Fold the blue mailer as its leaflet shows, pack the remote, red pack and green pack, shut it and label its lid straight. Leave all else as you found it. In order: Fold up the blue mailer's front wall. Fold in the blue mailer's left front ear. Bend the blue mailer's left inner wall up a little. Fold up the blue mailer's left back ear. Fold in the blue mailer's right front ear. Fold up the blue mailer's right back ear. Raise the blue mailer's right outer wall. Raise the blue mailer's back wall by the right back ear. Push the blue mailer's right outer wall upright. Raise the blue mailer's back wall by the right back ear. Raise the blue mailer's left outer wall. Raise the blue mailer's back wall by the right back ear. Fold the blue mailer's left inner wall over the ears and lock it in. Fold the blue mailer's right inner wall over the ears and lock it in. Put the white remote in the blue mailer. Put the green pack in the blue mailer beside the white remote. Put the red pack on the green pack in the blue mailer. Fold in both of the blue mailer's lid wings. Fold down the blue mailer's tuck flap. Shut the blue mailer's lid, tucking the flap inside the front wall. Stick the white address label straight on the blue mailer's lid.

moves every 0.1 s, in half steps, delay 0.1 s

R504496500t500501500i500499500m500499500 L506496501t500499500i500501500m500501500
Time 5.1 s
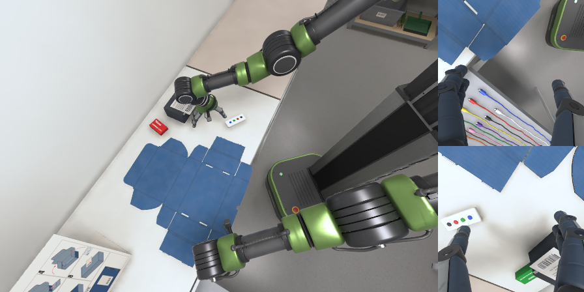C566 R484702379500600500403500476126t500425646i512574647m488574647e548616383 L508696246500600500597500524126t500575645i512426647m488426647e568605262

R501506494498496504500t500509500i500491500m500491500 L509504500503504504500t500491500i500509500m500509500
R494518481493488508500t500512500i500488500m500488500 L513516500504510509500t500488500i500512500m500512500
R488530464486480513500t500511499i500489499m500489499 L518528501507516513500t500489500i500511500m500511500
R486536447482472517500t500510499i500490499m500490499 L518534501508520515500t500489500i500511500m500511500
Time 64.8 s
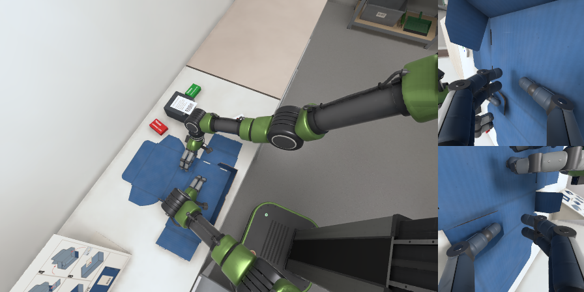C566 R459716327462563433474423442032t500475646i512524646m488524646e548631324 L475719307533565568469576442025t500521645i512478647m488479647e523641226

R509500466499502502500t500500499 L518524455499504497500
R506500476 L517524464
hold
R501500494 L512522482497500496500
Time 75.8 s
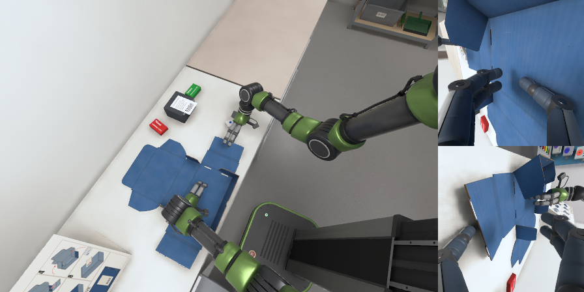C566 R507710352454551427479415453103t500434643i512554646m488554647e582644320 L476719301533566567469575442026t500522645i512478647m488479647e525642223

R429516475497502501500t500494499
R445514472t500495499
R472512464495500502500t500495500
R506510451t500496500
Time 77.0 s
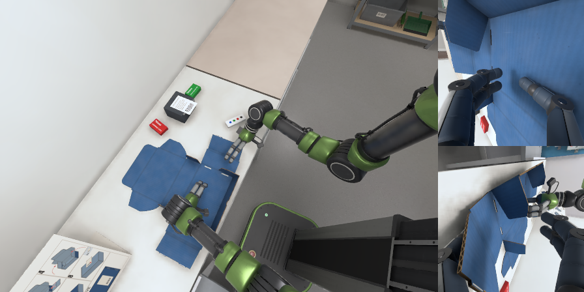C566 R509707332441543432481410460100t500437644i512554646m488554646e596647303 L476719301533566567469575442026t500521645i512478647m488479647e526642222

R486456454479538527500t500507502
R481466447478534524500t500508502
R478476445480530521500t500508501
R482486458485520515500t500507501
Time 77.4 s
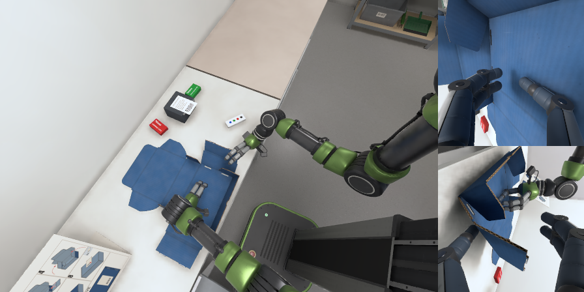C566 R508699326423526442487404473096t500441645i512554646m488554646e606646293 L476719301533566567469575442026t500521645i512478647m488479647e526642222

R488494475491512509500
hold
hold
Rt500503500
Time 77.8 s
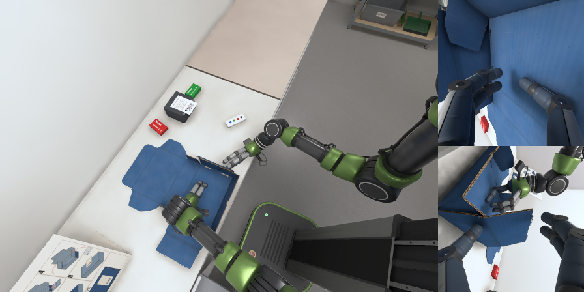C566 R505697321416518448491402480091t500445646i512554646m488554646e610645290 L476719301533566567469575442026t500521645i512478647m488479647e526642222

hold
R499504502501498498500t500505500i500496500m500496500
R506508515508496493500t500511500i500488500m500488500
R511514531517490486500t500512500i500488500m500488500
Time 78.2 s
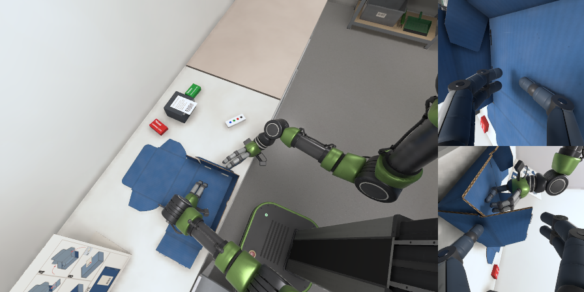C566 R505697321417518448491402480087t500448646i512552646m488552646e610645290 L476719301533566567469575442026t500521645i512478647m488479647e526642222

R516516543524486481500t500511500i500488500m500488500
R516520550531482476500t500512500i500498500m500488500 Lt500529504
R517522552531480472500t500512500i500500501m500488500
R515522552531480469500t500502499i500496500m500497500
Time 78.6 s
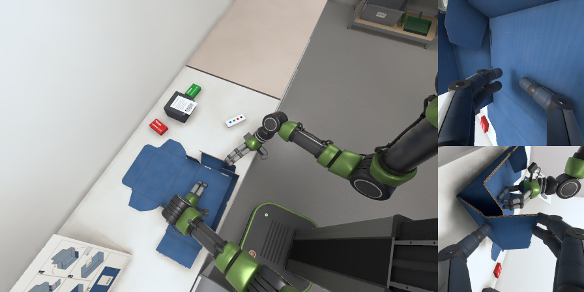C566 R508700327423533445484407467065t500461646i512545647m488541647e608645292 L476719301533566567469575442026t500521645i512478647m488479647e526642222

R505518550528482470500t500509498i500489499m500490499 Lt500530503
R492514548525484470500t500516496i500482498m500483498
R473508549523486474500t500518495i500482498m500482497
R456504551521488477500t500516495i500482497m500483497
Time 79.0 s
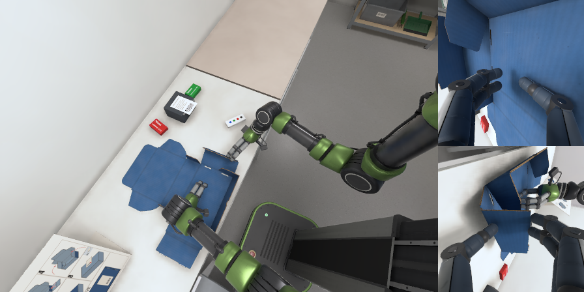C566 R510703334435552445474416452041t500475643i512535646m488530645e603646297 L476719301533566568469575442025t500521645i512478647m488479647e526642222

R444500549519490481500t500515496i500482497m500483497
R455500537514494487500t500512497i500485497m500486498 Lt500531503
R471498520508496493500t500509498i500489498m500489498
Rt500506500i500493499m500493499
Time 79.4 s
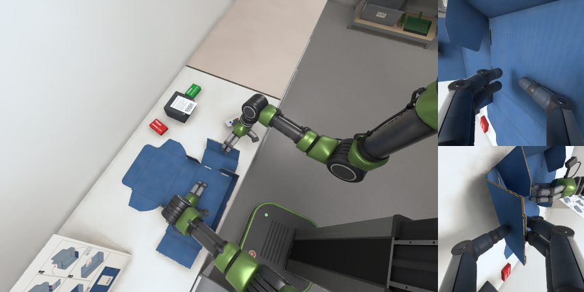C566 R503703341444563447469424443005t500492638i512515643m488512643e594647305 L476719301533566567469575442025t500521645i512478647m488479647e526642222

Rt500500503i500499502m500497501
Rt500494505i500505503m500501502
R499502502i500505503m500500501 L499502502500500500500
R500502500t500498502i500502501m500498500 Lt500532503
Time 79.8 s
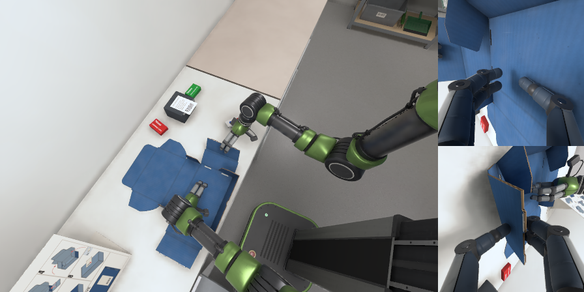C566 R502703342444564447469425442007t500490642i512514644m488513645e593647306 L476719301533566567469575442025t500521645i512478647m488479647e526642222

Rt500495501i500501501m500504501
Ri500501500
Rm500504500 Lt500526501
Rt500494502i500503501m500504501 Lt500525501
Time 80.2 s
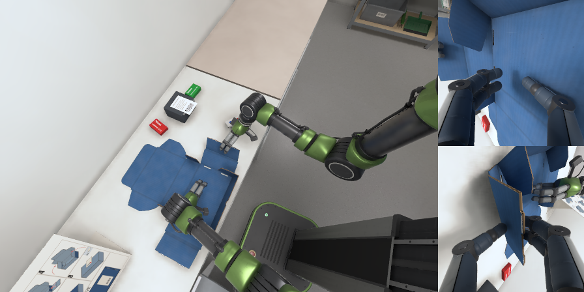C566 R502703342444564447469425442014t500485644i512516645m488516646e593647306 L475718302533566567469575442031t500527647i512478647m488479647e526642222

R498500499t500493502i500505501m500505501 L501512494t500523501
R491500504503498499500 Lt500522501
R481498510505498496500 Lt500521501
R463496521509496491500t500499500
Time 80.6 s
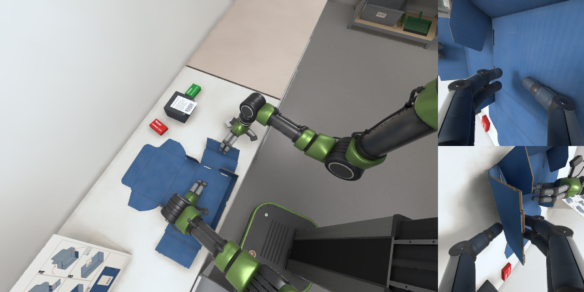C566 R502703342444564447469425441025t500478646i512521646m488520646e593647306 L475718302533566567469575442031t500527647i512478647m488479647e526642222

R448494529514494487500 Lt500520501
R434492534518492484500 Lt500519501
R427492533520490484500 Lt500518502
R425490530518490483500 Lt500517502
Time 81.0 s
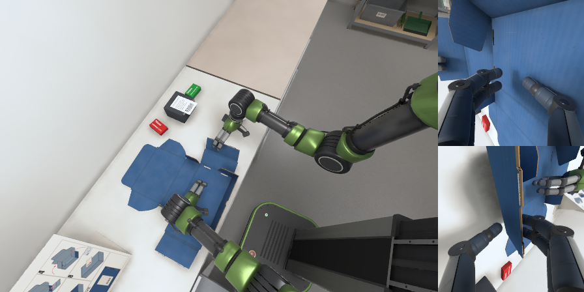C566 R494702347451571450466432435026t500478646i512521646m488521647e586646311 L475718302533566568469575442031t500526646i512478647m488479647e526642222

R425490525518492483500 Lt500516502
R428488515518492483500
R432488508518492483500 Lt500515502
R435486499517492482500
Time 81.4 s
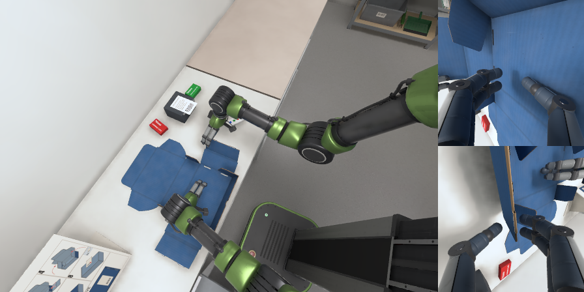C566 R482701351460580456464442427026t500478646i512521646m488521647e573643318 L475718302533566567469575442030t500526646i512478647m488479647e526642222

R438486489517492482500 Lt500514502
R444486477515492481500 Lt500513502
R450488466513492480500
R457490458511494479500 Lt500512502
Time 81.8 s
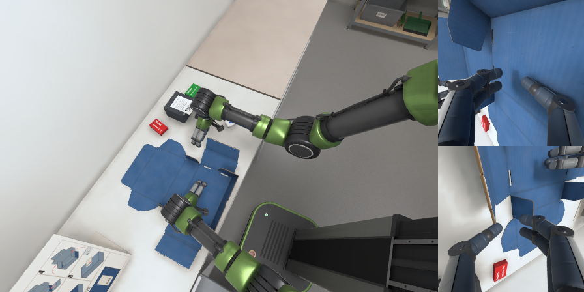C566 R473699350471587461462452421026t500478646i512521646m488521647e562639320 L475718302533566567469575442030t500525646i512478647m488479647e526642222

R462492452510494481500
R467494448510494482500 Lt500511502
R470498447509494484500
R476508453508494486500
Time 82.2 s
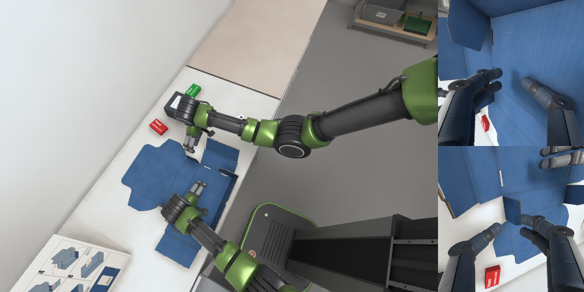C566 R467698342481592466460461417026t500478646i512521646m488521647e553635319 L475718302533566567469575442029t500524646i512478647m488479647e526643222

R483520464507496488500 Lt500511502
R490536476506498489500 Lt500510502
R495548488 Lt500510501
R497554494
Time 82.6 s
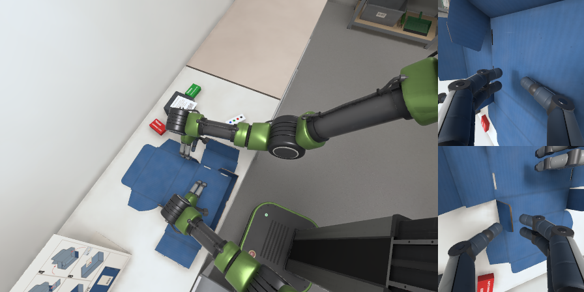C566 R464702337489594469459467415026t500478646i512521646m488521647e547632317 L475718302533566567469575442028t500524646i512478647m488479647e526643222

R501558498503500499500 Lt500509501
R501546498 L504506497
hold
Lt500509502
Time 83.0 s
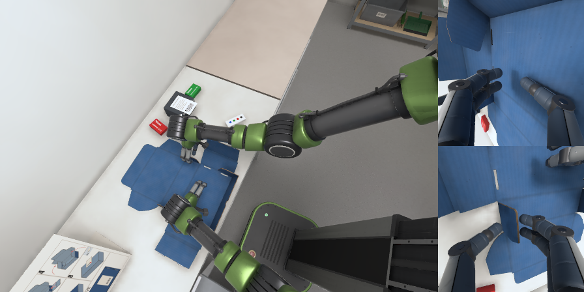C566 R464710337490595470459468415026t500478646i512521646m488521647e544630317 L475719302533566567469575442028t500523645i512478647m488479647e526643222

R503504499500500500500
hold
Lt500508502
Rt500502500i500499500m500498500
R499498497506500497500t500505500i500496500m500495500
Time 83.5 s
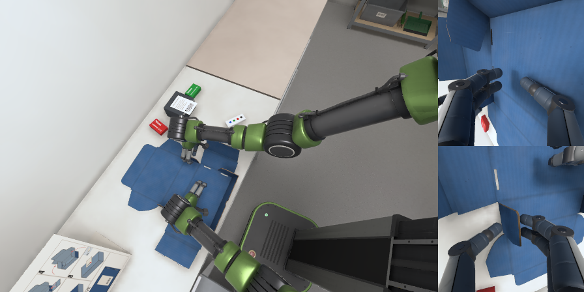C566 R464711337489595470459468414026t500478646i512521646m488521647e544630317 L475719302533566567469575442028t500523645i512478647m488479647e526643222

R498500495516500491500t500505500
R497500489526500487500t500505500i500496500m500495500
R496502486531498485500t500505500i500496500m500495500 Lt500508502
R494500485532498488500t500505500i500496500m500495500
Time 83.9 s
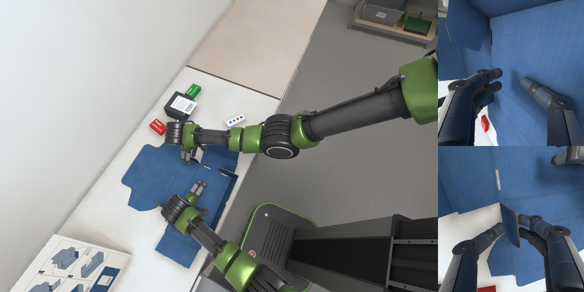C566 R464712336494597478458478412016t500483646i512517646m488515647e542629316 L475719302533566567469575442027t500523645i512478647m488479647e526643222

R496502486532498488500t500505500i500496500m500495500
R497500489525500491500t500505500i500496500m500495500 Lt500507503
R500500496518500492500t500505500i500496500m500495500
R501500498512500495500t500506500i500496500m500495500
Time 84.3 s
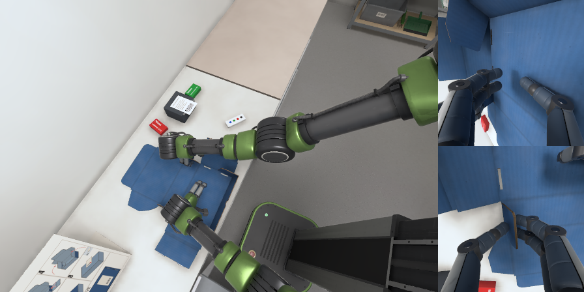C566 R463712334500600494457494410005t500489646i512512646m488510647e536625312 L475719302533566567469575442027t500523646i512478647m488479647e526643222

R504500502509500496500t500501500i500495500m500498500 Lt500508502
R504500502508500498500i500495500m500499499 Lt500508501
Rt500503499i500499500m500496499
Rt500513494i500495497m500491496
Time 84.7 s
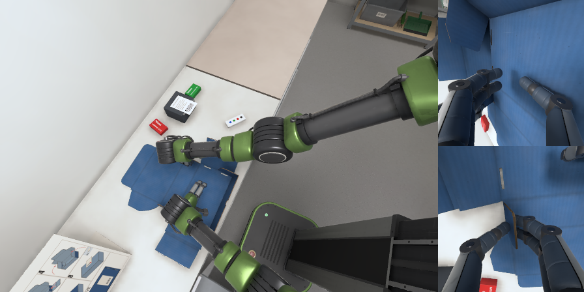C566 R463712335503600499457500410001t500490646i512508647m488509647e534624311 L475719302533566567469575442026t500522646i512478647m488479647e526643222

Rt500520489i500489494m500485493
Rt500523487i500484492m500481491 Lt500508501
Rt500521488m500481491
hold
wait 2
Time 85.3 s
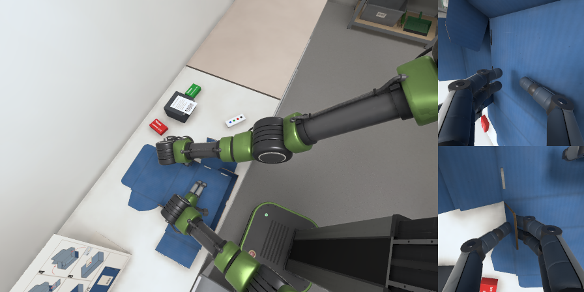C566 R463712335503600500458501409000t500494645i512508646m488508647e534623310 L475719302533566567469575442027t500522645i512478647m488479647e526643222

R505496498
R505494498
hold
hold
Lt500508502
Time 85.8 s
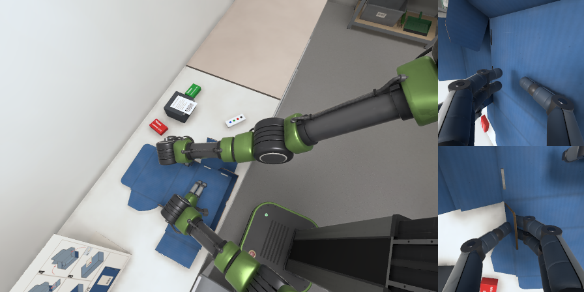C566 R464712335503600500458501409000t500494645i512508646m488508647e535624310 L475719302533566567469575442027t500522645i512478647m488479647e526643222

hold
hold
R510492494507502513500
R522488489513502526500
R531486485517502536500
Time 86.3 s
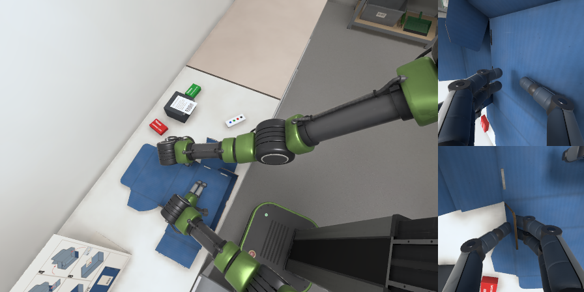C566 R464712335500600501457501410000t500494645i512508646m488508647e536625310 L475719302533566567469575442027t500522645i512478647m488479647e526643222

R535486485518502542500
R535488485519500544500
R534490484518500546500 Lt500509502
R532492483520500547500
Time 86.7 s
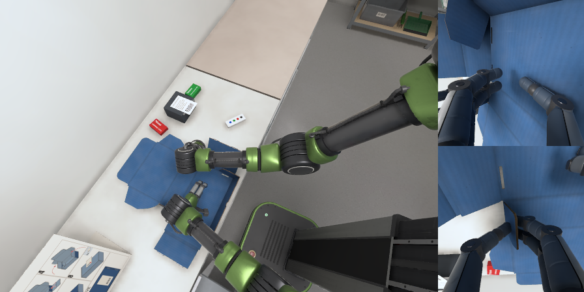C566 R468711333478597511456501410000t500494645i512508646m488508647e555637306 L475719302533566567469575442026t500522645i512478647m488479647e526643222

R532494483520500547500
R535496482521504545500t500520489i500484492m500481490
R538500480519506544500
R542504477513512539500
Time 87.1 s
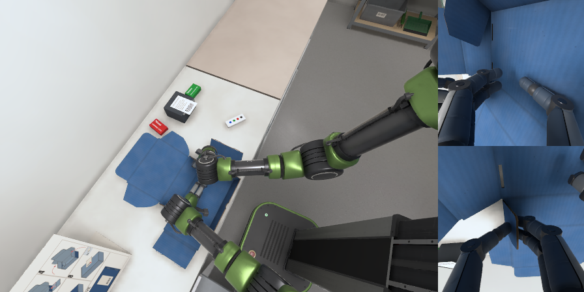C566 R472710331456587522455500411000t500494645i512508646m488508647e572644304 L475719302533566567469575441026t500522645i512478647m488479647e526643222

R547510476505516532500 Lt500510502
R547516476496516520500
R547526476488514509500
R545538479479514497500
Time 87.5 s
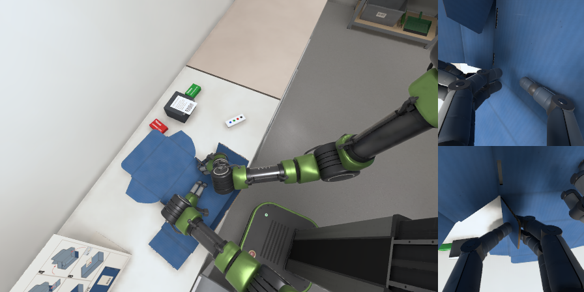C566 R479711327444578528448493415000t500495644i512509646m488508648e585646303 L476719301533566567469575442027t500523645i512478647m488479647e526642222

R541546483472512489500t500518491m500479489 Lt500509502
R533542490475510487500t500516493i500481491m500477488
R520534493t500517491i500483492m500478489
hold
